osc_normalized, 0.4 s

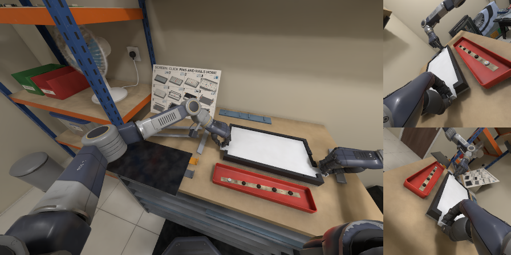R 349 -540 50, 14 9 -99, 42 90 14, 0, tips 16 40 124, 23 52 125, 8 53 125, -10 43 56, -22 42 51. L 495 -155 52, 4 -19 -98, 26 95 -17, 0, tips 14 -41 123, 21 -52 125, 3 -54 125, -11 -43 56, -22 -42 51. Base. Camera 116 -5 515, 73 -2 -68, -3 -100 0

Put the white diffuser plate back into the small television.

[0.000, 0.000, 0.000, 0.000, 0.000, 0.000, 0.88, -0.002, -0.127, 0.043, 0.009, 0.076, 0.018, -0.001, 0.086, 0.034, 0.000, 0.000, 0.000, 0.000, 0.000, 0.000, 0.000, 0.000, 0.000, 0.000, 0.000, 0.000, 0.88, -0.011, 0.116, 0.039, -0.004, -0.073, 0.018, 0.006, -0.091, 0.035, 0.000, 0.000, 0.000, 0.000, 0.000, 0.000, 0.000, 0.000, 0.000]
